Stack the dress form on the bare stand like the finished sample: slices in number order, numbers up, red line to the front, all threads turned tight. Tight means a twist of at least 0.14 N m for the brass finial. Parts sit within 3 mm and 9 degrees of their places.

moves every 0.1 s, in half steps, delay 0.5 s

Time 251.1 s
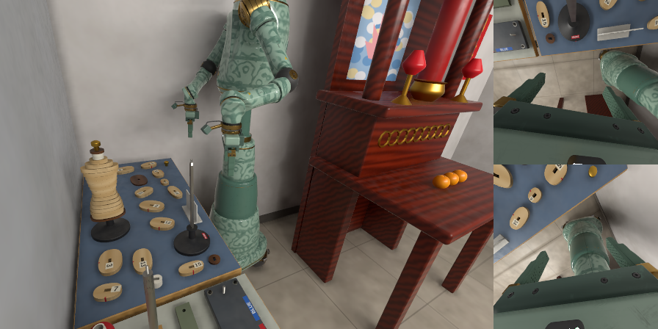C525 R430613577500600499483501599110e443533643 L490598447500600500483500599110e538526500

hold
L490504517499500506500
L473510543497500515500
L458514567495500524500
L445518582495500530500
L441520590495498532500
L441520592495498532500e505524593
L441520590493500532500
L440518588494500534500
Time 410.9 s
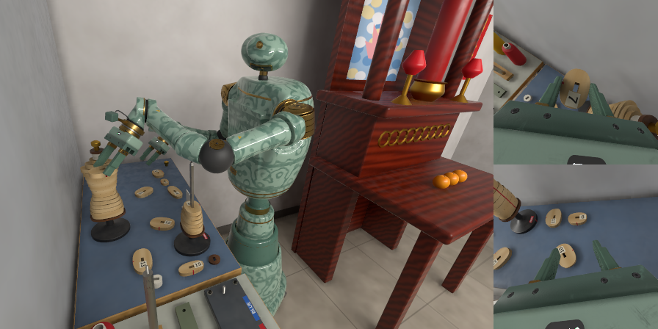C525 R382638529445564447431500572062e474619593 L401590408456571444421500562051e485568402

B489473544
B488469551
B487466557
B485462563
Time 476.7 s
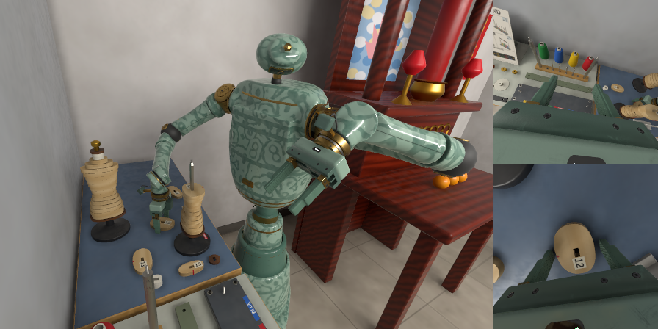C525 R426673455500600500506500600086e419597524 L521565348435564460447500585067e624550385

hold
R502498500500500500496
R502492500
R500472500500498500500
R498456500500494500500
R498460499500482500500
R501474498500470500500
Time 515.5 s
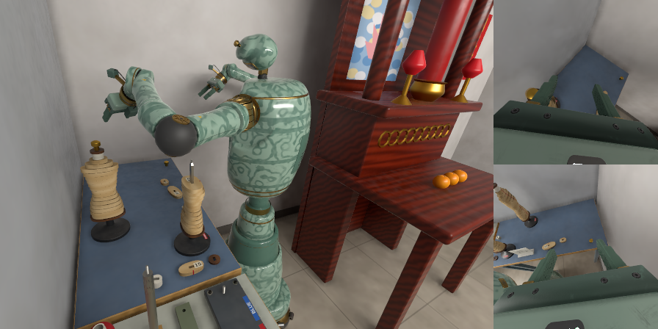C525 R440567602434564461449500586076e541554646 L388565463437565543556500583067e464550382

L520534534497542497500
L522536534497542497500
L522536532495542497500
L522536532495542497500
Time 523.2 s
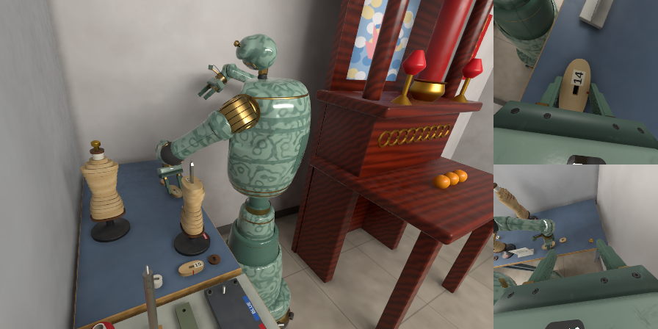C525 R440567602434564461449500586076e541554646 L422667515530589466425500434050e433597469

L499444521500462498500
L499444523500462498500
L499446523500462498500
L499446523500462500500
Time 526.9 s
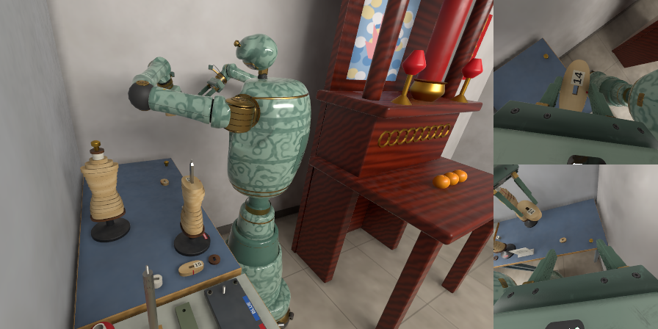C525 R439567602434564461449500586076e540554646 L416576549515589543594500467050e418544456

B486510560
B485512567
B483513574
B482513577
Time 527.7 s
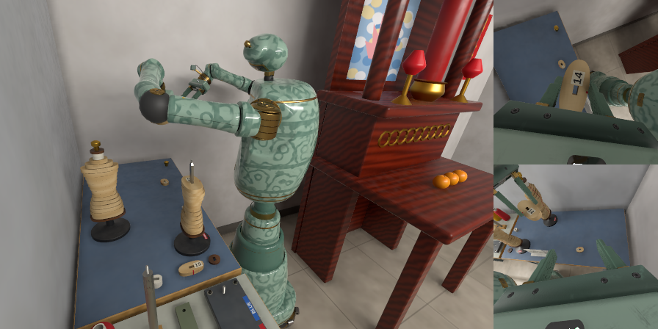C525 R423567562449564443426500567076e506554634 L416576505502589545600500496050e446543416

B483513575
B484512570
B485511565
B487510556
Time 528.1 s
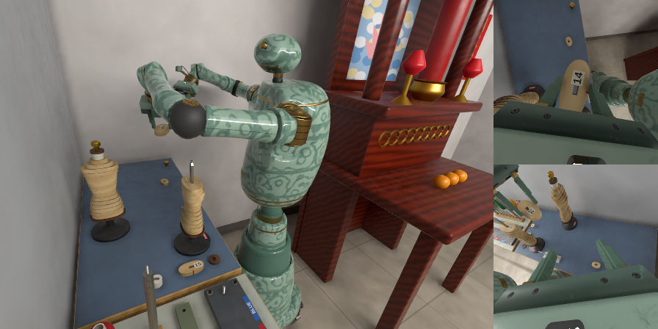C525 R419567528464564433412500547076e483554618 L426576471491589545598500520050e476543392

B489509549
B491507540
B493505530
B496504520
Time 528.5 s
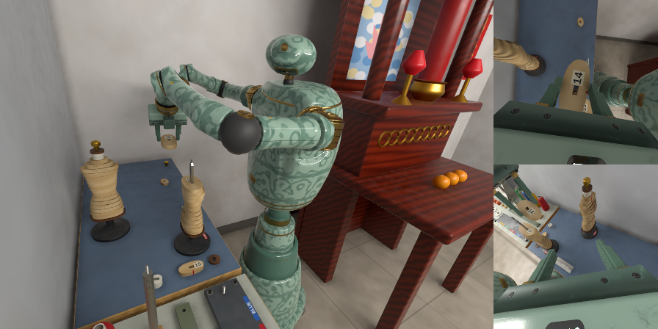C525 R422567497479564426404500528076e465554599 L441576443482589542591500540050e506543377

B498502509
hold
hold
hold
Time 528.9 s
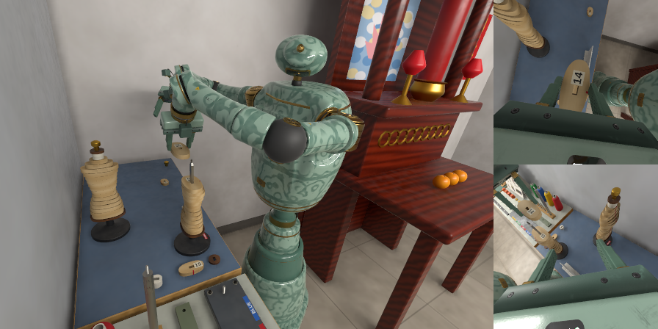C525 R427567480488564424401500515076e457554587 L453576429477589539586500551050e525543371

hold
hold
hold
hold
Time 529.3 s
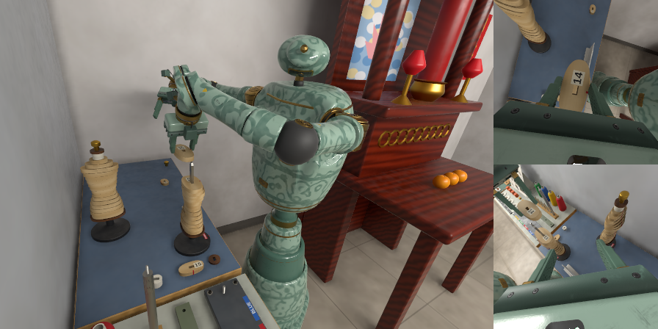C525 R428567478489564424401500514076e456554585 L454576427476589539585500553050e528543371

hold
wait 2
L517504519
L529510536500502502500
L526518531
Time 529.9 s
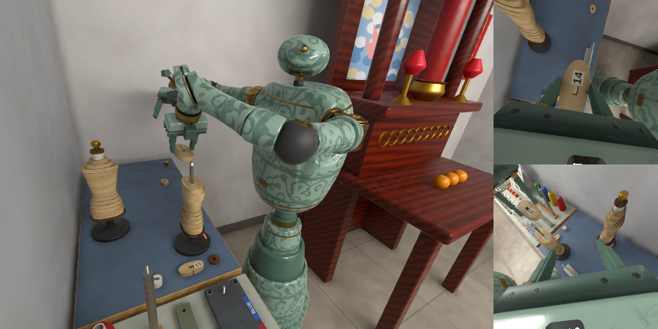C525 R428567478489564424401500514076e457554585 L454576427476589539585500553050e528543371

L515524519
L506530507
L502530501
L502530500
L502532501
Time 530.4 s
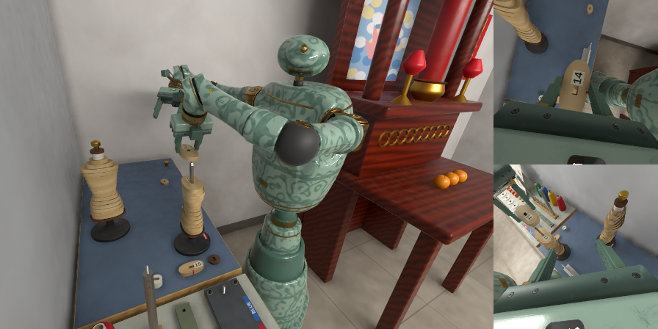C525 R428567478489564424401500514076e457554585 L458578432475589539585501552050e529544370

L502540501
L500550500
L500558500
L502558500
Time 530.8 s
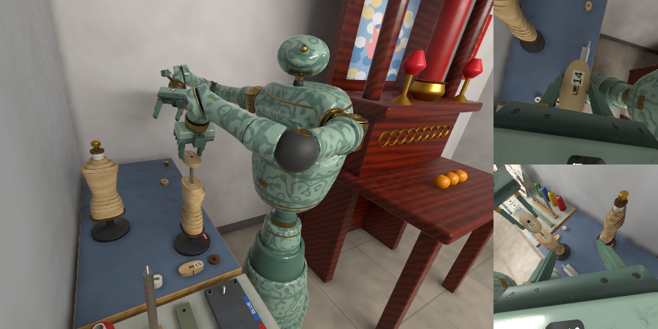C525 R428567478489564424401500514076e457554585 L459585433476589539585500552050e529549369

L502548500
L502532500500500500516
L500514500
hold
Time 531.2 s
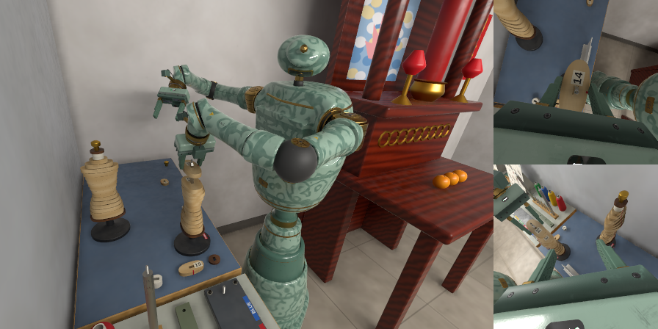C525 R428567478489564424401500514076e457554585 L459596433476589539585500552050e529555369

hold
hold
hold
hold
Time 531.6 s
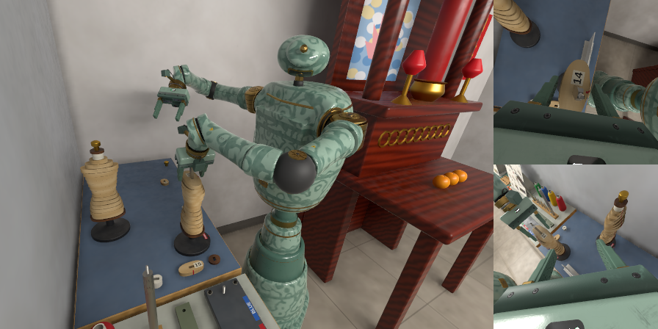C525 R428567478489564424401500514076e457554585 L459604433476589539586500552066e530560369

hold
L502500500
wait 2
L502498500
hold
L503496497500500500536
L513480478
L527464457
L537462438
L539480427
L528528436
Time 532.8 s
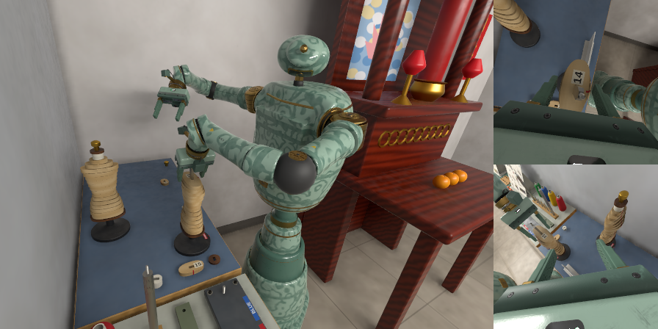C525 R428567478489564424401500514076e457554585 L460603433476589539585500552071e530560369

L515576451
L507600459
L504604464
L504604466
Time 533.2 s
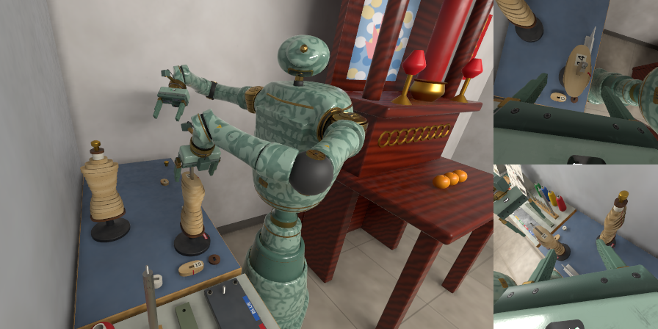C525 R428567478489564424401500514076e457554585 L466597421476589539585501552102e540557362

L504602466
L506602464
L506600462
L507598459
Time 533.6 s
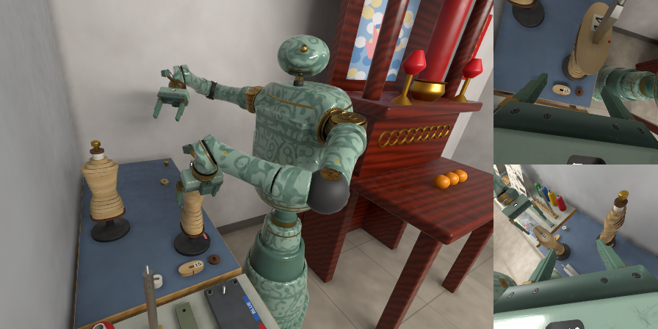C525 R428567478489564424401500514076e457554585 L468616411476589539586500552102e547568360

L509596459
L509578467500502500500
L505556476
L501530485
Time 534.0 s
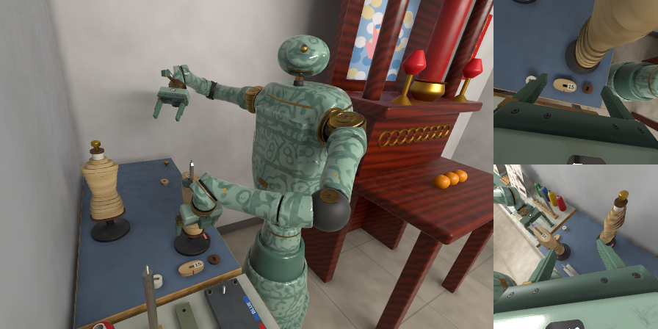C525 R428567478489564424401500514076e457554585 L469639403477589539586500551102e551580362

L501510494
hold
hold
hold
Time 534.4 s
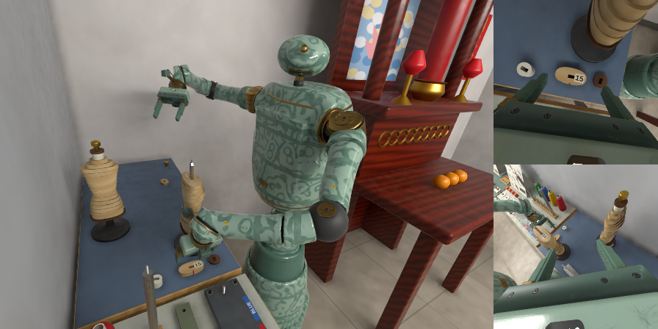C525 R428567478489564424401500514076e457554585 L471656396478589540586499550102e552588365

L492520510e487504507
L484542518
L479552523
L481552525499500502500
L488542519
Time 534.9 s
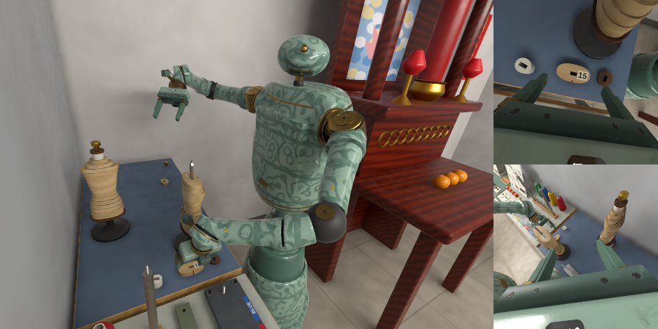C525 R428567478489564424401500514076e457554585 L471657395477589540586499551102e552588365

L493526512
L497514507
L499504502500500500500
hold
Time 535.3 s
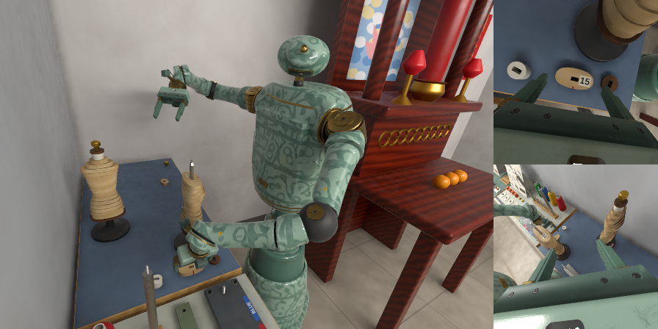C525 R428567478489564424401500514076e456554585 L467666399478589540586499550102e547593371

L500498500500500500478
hold
hold
hold
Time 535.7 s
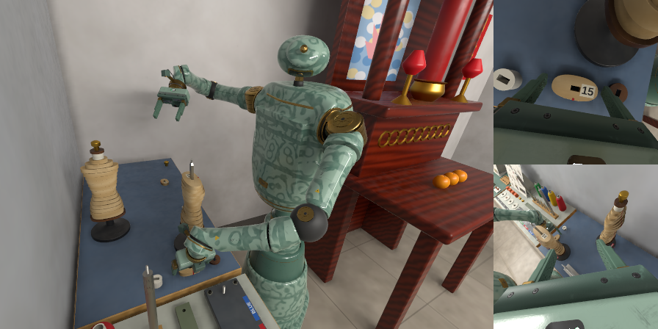C525 R428567478489564424401500514076e456554585 L466672401477589539586500550102e545595374

hold
L502496500500500500496
L502490500
L500468500500498500500
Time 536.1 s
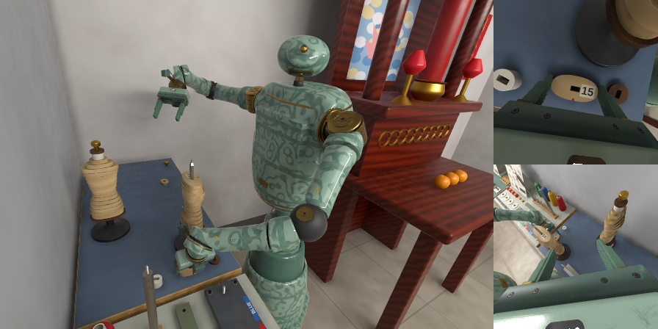C525 R428567478489564424401500514076e456554585 L466672401477589539587500550083e545595374

L500444500500494500500
L500428502500482500500
L501420504500470500500
L503420505499466502500
L507422504499466502500
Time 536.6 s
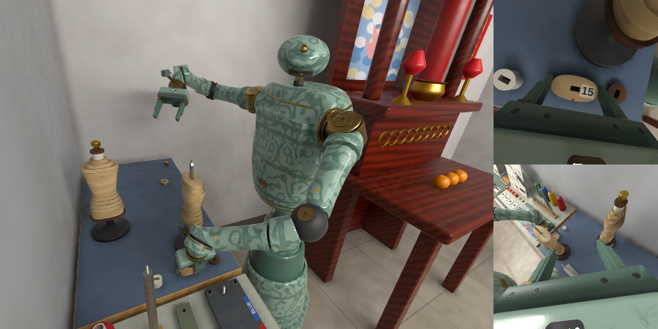C525 R428567478489564424401500514076e456554585 L466668401477589539586500551083e546594372

L512422506500464502500
L512422506500464500500
L515420503498464500500
L517420502498464500500
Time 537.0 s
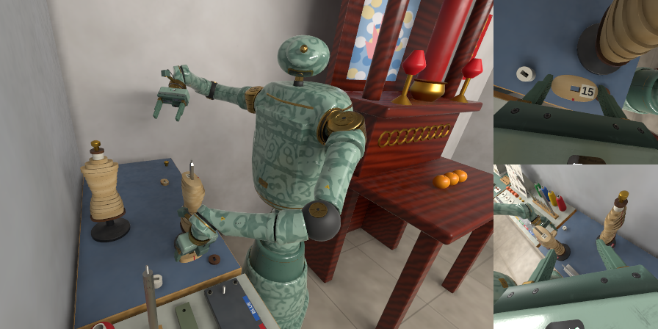C525 R428567478489564424401500514076e457554585 L466652402469589533575502566083e550586365

L519418504498464500500
L519414504498464499500
L520412506498464499500
L520412506500464498500e488440493
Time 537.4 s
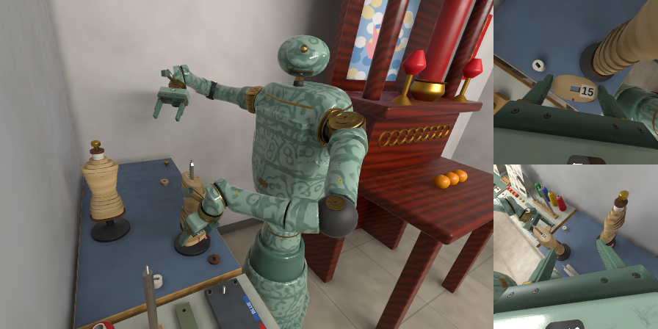C525 R428567478489564424401500514076e457554585 L468635403459589522554504584083e555578360

L516412509500464498500e479434497
L515414513500464498500
L510416518500464498500
L503420524501464498500
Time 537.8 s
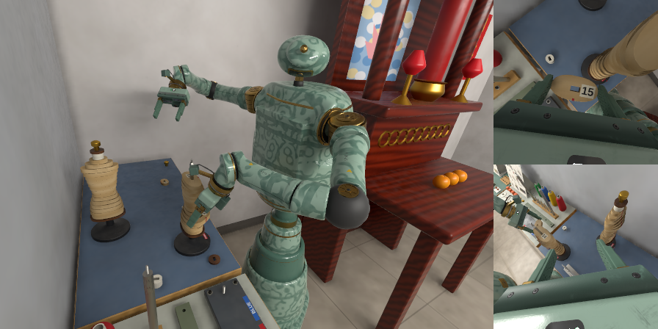C525 R428567478489564424401500514076e456554585 L473616404454589509529506595083e556568357

L493426532501464498500
L484434539501464498500
L472444548501464498500
L462454556504464499500
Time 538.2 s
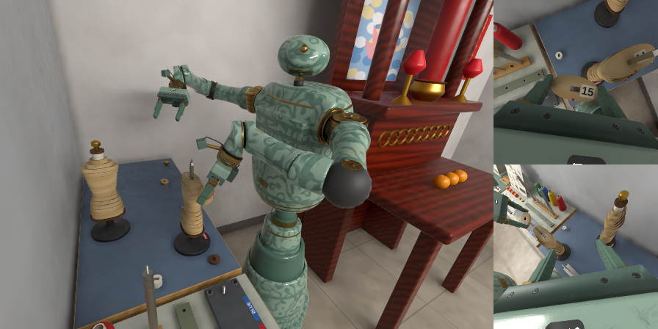C525 R428567478489564424401500514076e457554585 L476598406454589496502506600083e551554356

L451464565504464501500
L446472568505466503500
L454482558503474503500
L464488541503482503500
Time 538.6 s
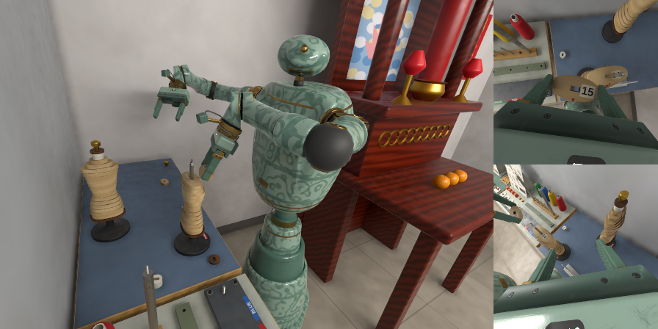C525 R428567478489564424401500514076e457554585 L473583414457589485475504597083e538537364

L480494521502490501500
L494498508
hold
hold
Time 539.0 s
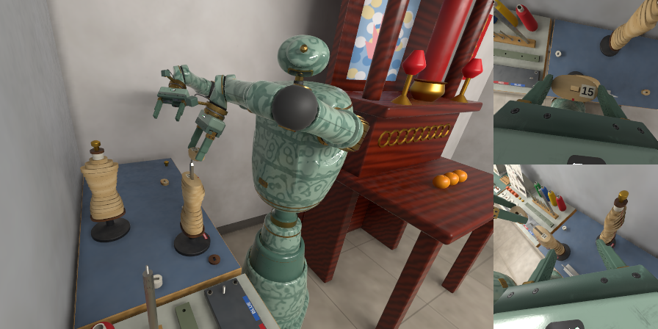C525 R428567478489564424401500514076e456554585 L462577428461589477452501588083e524526381

L500498500
hold
hold
hold
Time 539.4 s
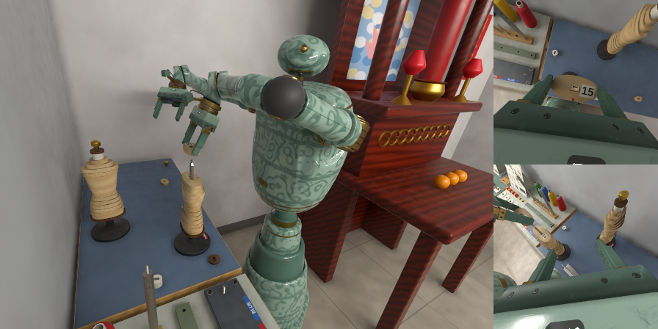C525 R428567478489564424401500514076e457554585 L459577431461589477448500586083e521524384

L500516500499498502500e495516497
L500530500499498504500
L500534498499498504500
L501532498
L502530500
L502530501
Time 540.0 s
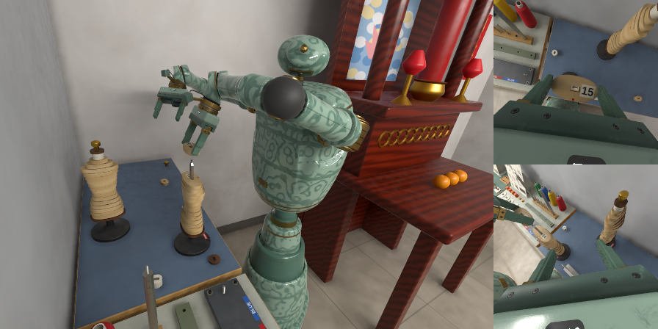C525 R428567478489564424401500514076e457554585 L459578431461589476448500585083e521526384

L502534501
L500538502
L500548502
L502552500
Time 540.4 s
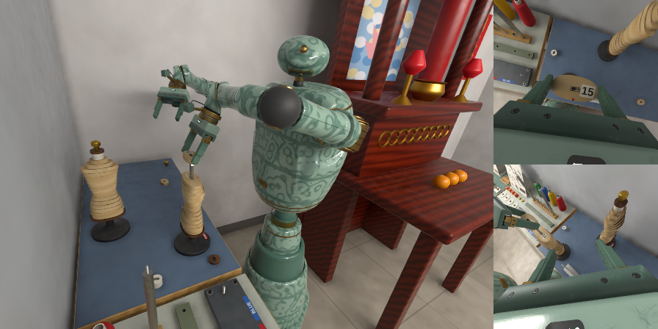C525 R428567478489564424401500514076e456555585 L459585430460588475447500585083e519530384

L502544500
L502530500500500500516
L500514502
L500504502
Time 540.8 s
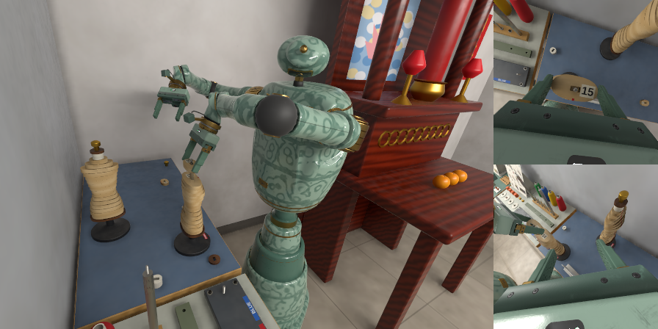C525 R428567478489564424401500514076e456555585 L459594431460588475447500585083e518535383

L500500500
hold
hold
hold
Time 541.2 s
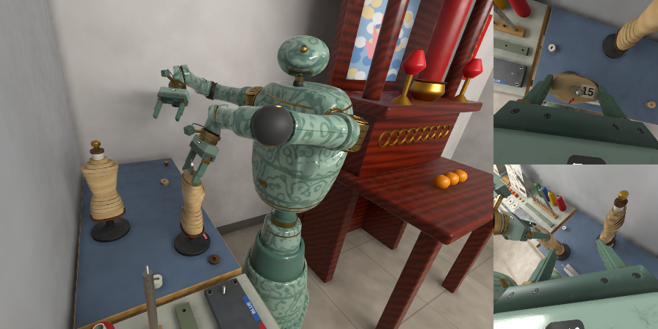C525 R428567478489564424401500514076e456555585 L459601430460588475447500585083e517540383

hold
R487518505502512500482 L519476512
R470540511504524499500 L537450520e509458502
R460556515506532499500 L545428516499508502500e519448495
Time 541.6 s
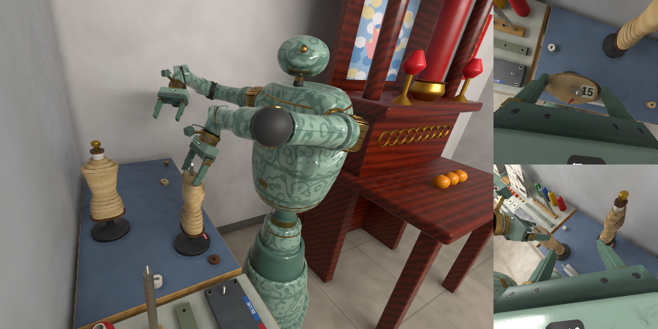C525 R428567478489564424401500514076e456555585 L459601431460588475447500585099e517540383

R457562518506536499500 L541416501495514505500e534446480
R455564519506538499500 L531412472496520507500
R457564520508538498500 L516416447496522507500
R460564522508540498500 L507418431496524509500
R465562525505540497500 L503422425496524509500
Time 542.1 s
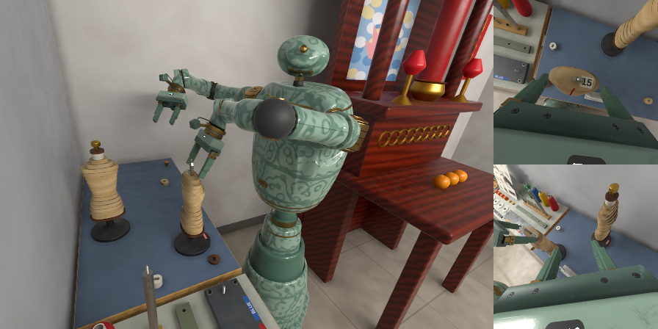C525 R422575480479566428404500528058e457555586 L465592433458588476449500586099e519533383

R469562526505540497500 L504428419496524509500
R473560527505540497500 L503434417496524511500
R477558526505538497500 L501444414497526513500
R480558529505538497500 L501452405497528513500
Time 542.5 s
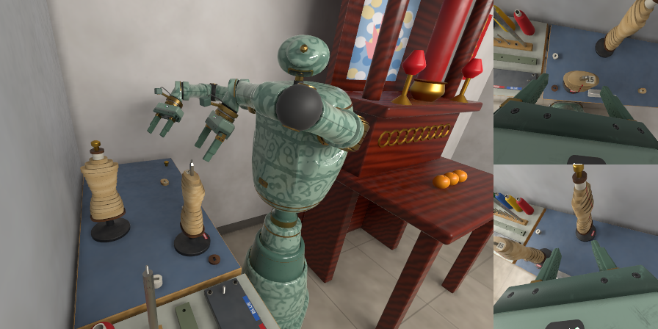C525 R413589484462570440416500554058e457558586 L469574424449584481464499593099e532527372

R484554528503538495500 L504466403499530513500
R486554530503540495500 L506478402499532515500
R491552531503538495500 L506498402500532516500
R495550532503538495500 L508516404500532516500
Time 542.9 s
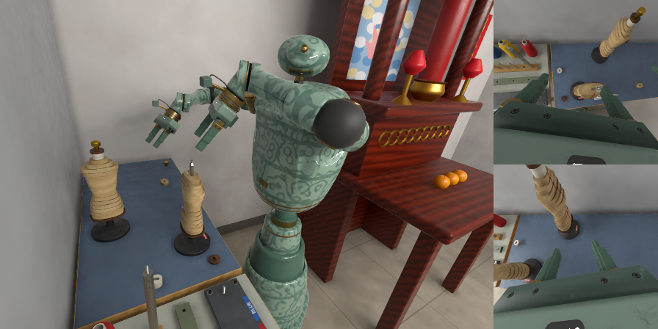C525 R407602490449573455435500576058e456561584 L470559406440579490482500598099e550533360

R497550533503538495500 L510532409501530514500
R498550535503540495500 L509544416501528514500
R500548537503540493500 L509542432501524512500
R502546536501538494500 L508532453500518508500
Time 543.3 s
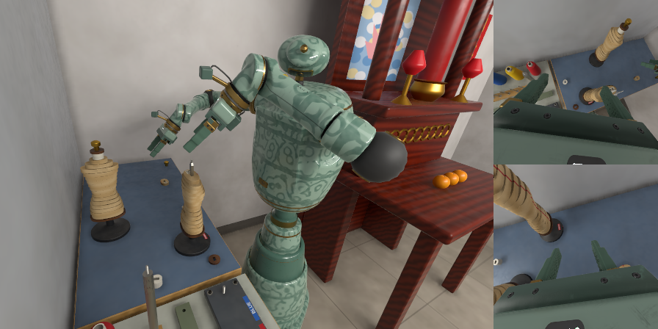C525 R404614497441576473459501591058e455566581 L471555385431573505506499600099e567545353

R502546536501538496500 L505518476
R505544538501538494500 L501506494500502502500
R505542538501538494500 L500500500
R505542538501538494500e495510489
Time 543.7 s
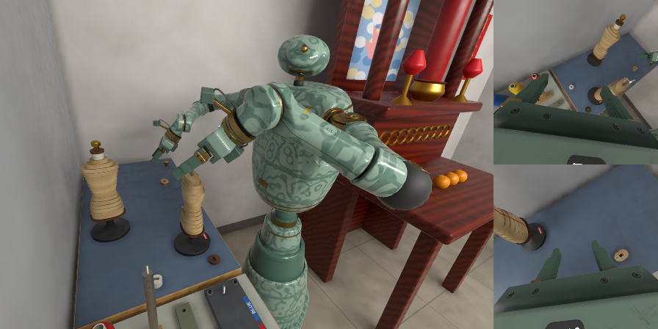C525 R403625504439579492487500599058e454571578 L473563367427566521527500596099e579556352

R504542536499536494500
R504540536499536494500
R503540538498538492500
R503538538496538493500
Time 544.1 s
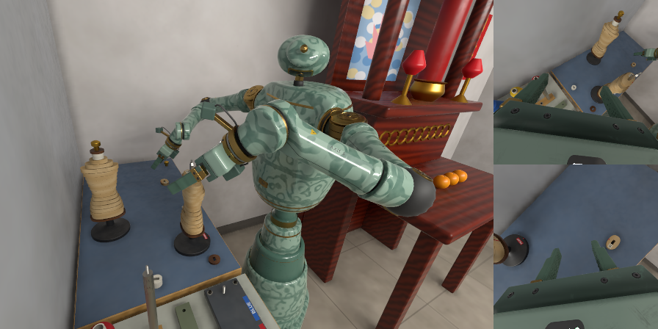C525 R404635512443582509516500599058e453575576 L473566363427564524531500595099e580557352

R502538536497538495500
R502538536497538495500
R500538537495538495500
R498534535495536495500
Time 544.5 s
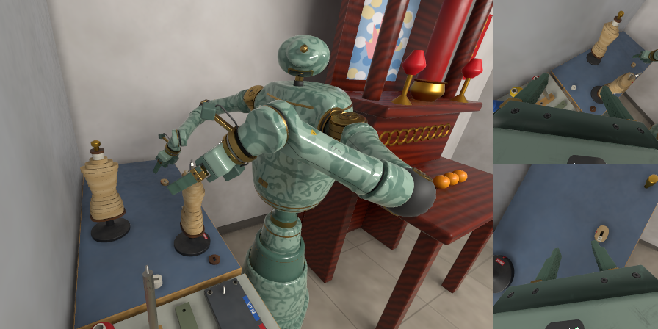C525 R404644520452585523543500590058e453577574 L473566363427564523530500595099e580557352

R499530529497530495500
R501522520497520497500
R500510510498510499500
R501502506
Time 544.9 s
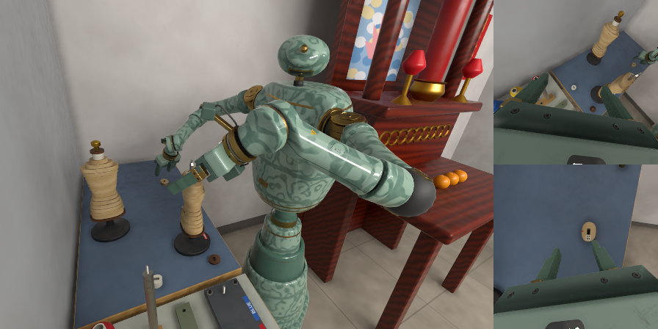C525 R405652528464587532567500574058e453580572 L473566363427564523530500595099e580557352

hold
R500498500500500500500
hold
hold
